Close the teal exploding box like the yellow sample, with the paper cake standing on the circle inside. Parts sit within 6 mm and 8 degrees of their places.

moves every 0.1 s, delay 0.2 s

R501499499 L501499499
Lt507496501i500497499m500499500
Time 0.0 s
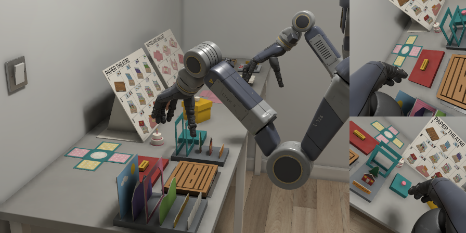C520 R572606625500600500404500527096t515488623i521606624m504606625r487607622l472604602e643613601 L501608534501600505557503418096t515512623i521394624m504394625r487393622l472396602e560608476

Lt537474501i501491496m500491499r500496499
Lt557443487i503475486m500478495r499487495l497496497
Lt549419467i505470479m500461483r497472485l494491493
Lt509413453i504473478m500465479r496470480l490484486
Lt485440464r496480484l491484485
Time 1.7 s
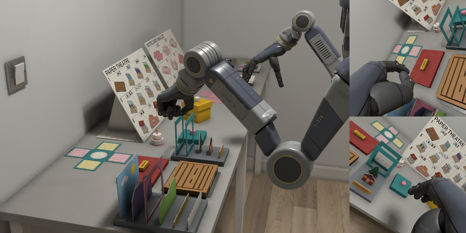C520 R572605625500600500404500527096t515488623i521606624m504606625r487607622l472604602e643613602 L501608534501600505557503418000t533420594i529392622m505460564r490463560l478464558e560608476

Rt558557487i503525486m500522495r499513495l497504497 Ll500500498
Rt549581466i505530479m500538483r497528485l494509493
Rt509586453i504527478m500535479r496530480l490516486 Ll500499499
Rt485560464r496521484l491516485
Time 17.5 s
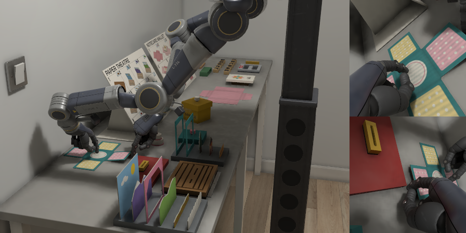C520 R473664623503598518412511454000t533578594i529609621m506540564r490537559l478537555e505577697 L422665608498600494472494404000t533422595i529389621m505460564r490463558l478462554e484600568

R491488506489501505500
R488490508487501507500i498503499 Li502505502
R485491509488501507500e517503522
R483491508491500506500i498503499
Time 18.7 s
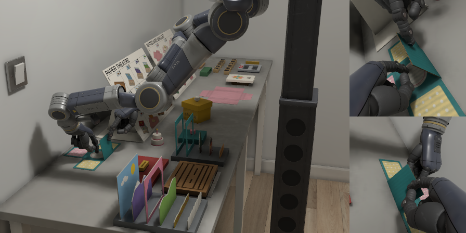C520 R451656630488599493412486454000t533578594i528610621m506540564r490537559l478537555e510573710 L422665608498600494472494404000t533422595i529390622m505460564r490463558l478462554e484600568

R506499498
R519498495i500499500 Li501505501
R532501491501500499500i500501499
R539504488502500497500i500500499e508512501
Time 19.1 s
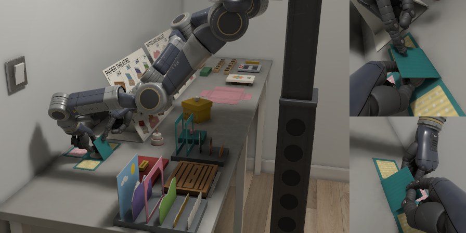C520 R452656630488599493412486454000t533578594i529610622m506540564r490537559l478537555e511574710 L422665608498600495472494404000t533422595i529390621m505460564r490463558l478462554e484600568

R536502488502500497500e505507500
R529497491501500498500e502503500 L503502498
R516496495501500498500 L503495498
R505496499 L502488496
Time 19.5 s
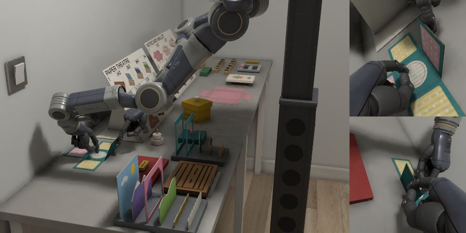C520 R467656625491600495412490454000t533578594i529610621m506540564r490537559l478537555e514578711 L422665608498600494472494404000t533422595i529390621m505460564r490463558l478462554e484600568

R499481500500501499500 L499487486499497500500i500501501
R494467501501503498500 L497490474499494500500i499497499
R480472504502507496500 L496493469499493500500i499496499
R466486506502510494500e480477487 L495493467499492500500
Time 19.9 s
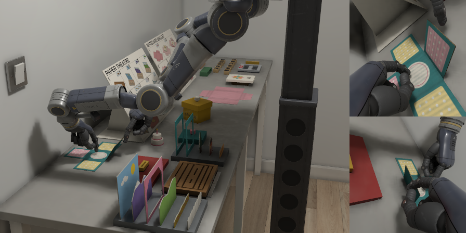C520 R467648625494600496410493456000t533578594i529610621m506540564r490537559l478537555e512573712 L421661602498600493476492403000t533422595i530393622m505460564r490463558l478462554e486601564

R458495508502511493500e480480482 L495493467499492501500
R457500508502510494500e483487480 L495494468499493501500
R465512507502509495500e487499478 L496494469499493500500
R475524506501507496500e492509479 L496493469498493500500
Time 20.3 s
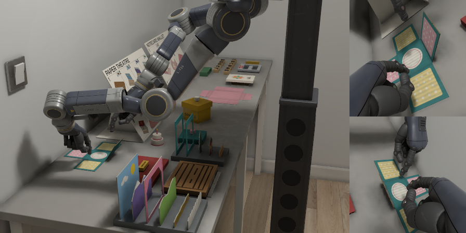C520 R453645628502600500405502468000t533578594i529610621m506540564r490537559l478537555e504565705 L419658589498600491486491401000t533422595i529390622m505460564r490463558l478462554e488602558

R487533504501504498500e498517483 L496492468498493500500
R497535502e501520486 L496493471499493500500
R502523501 L499495482
R502508501
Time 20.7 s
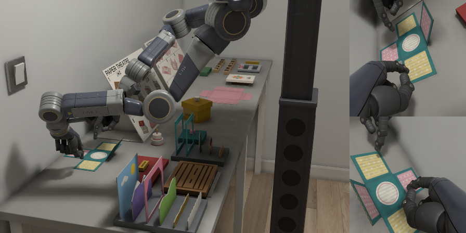C520 R443656630508600501403508477000t533578594i529610621m506540564r490537559l478537555e502571697 L417656575500599490497490401000t533422595i529390622m505460564r490463558l478462554e488602553

L501499501
hold
R502499500 L501499501
L501499500500499500500
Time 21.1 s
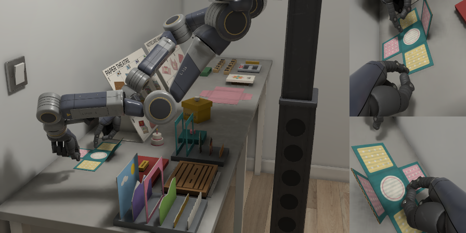C520 R443660630507600502403507477000t533578594i529610621m506540564r490537559l478537555e502572696 L416655572500599489499489401000t533422595i529390622m505460564r490463558l478462554e488601553

hold
R502499500
R502499500 L502499501
R502499500
